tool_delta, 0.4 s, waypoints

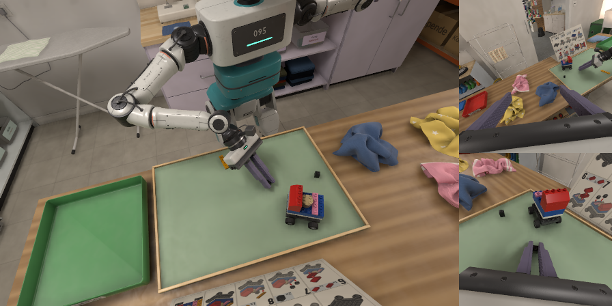R 71 641 342, 55 71 -44, -63 0 -78, 14. L 483 266 745, 0 55 -84, -99 13 8, 128. Base. Camera 674, -8 80 59, 100 9 0

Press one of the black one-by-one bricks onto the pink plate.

R598504446506500494486 L500500500 B500500500
